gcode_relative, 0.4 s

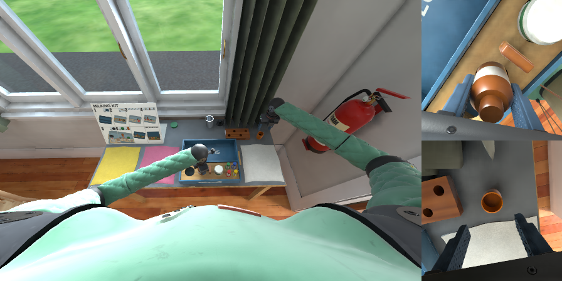R 718 -370 132, 0 1 -100, 2 -100 -1, 63. L 442 52 90, 0 0 -100, -90 -43 0, 49. Base. Head 0 57. Camera 131 -3 902, 54 0 -84, 0 -100 0

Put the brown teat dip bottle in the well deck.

T2 G91 G1 X-0.5 Y0.1 Z-1.7 A0.0 B0.0 C0.0 S41.1
